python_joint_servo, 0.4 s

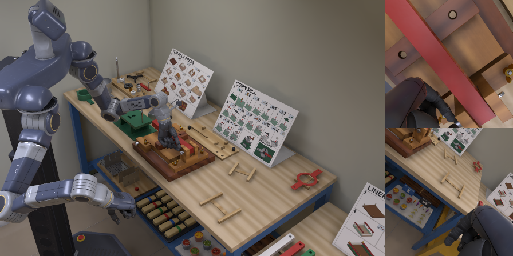R joints 95 52 -69 101 82 -89 -47, 387 -374 206, 1 0 -100, 71 70 1, 11, tips 15 29 124, 15 66 126, 6 43 74, -10 40 66, -22 39 59. L joints 53 28 -64 101 36 -91 156, 502 153 127, 62 -61 -50, 35 -35 87, 0, tips 16 -39 122, 16 -58 123, 6 -43 68, -10 -40 60, -21 -40 55. Torso joints 691. Base. Camera 707 -1273 1172, -8 83 -54, 99 11 1
right.servo_j([1.652, 0.911, -1.197, 1.771, 1.440, -1.555, -0.821])
right.gripper.move(0.011)
right.move_thumb(0.015, 0.029, 0.124)
right.move_index(0.015, 0.066, 0.126)
right.move_middle(0.006, 0.043, 0.074)
right.move_ring(-0.010, 0.040, 0.066)
right.move_little(-0.022, 0.039, 0.059)
left.servo_j([0.917, 0.483, -1.111, 1.763, 0.635, -1.581, 2.720])
left.gripper.move(0.000)
left.move_thumb(0.016, -0.039, 0.122)
left.move_index(0.016, -0.058, 0.123)
left.move_middle(0.006, -0.043, 0.068)
left.move_ring(-0.010, -0.040, 0.060)
left.move_little(-0.021, -0.040, 0.055)
torso.move(0.691)
base.move(0.000, 0.000, 0.000)

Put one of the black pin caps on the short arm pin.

right.servo_j([1.650, 0.911, -1.197, 1.769, 1.439, -1.554, -0.821])
right.gripper.move(0.010)
right.move_middle(0.006, 0.044, 0.074)
right.move_ring(-0.010, 0.040, 0.065)
left.servo_j([0.945, 0.468, -1.112, 1.812, 0.629, -1.620, 2.716])
left.gripper.move(0.015)
left.move_thumb(0.015, -0.026, 0.125)
left.move_index(0.015, -0.068, 0.125)
left.move_middle(0.006, -0.043, 0.075)
left.move_ring(-0.011, -0.041, 0.065)
left.move_little(-0.021, -0.039, 0.060)
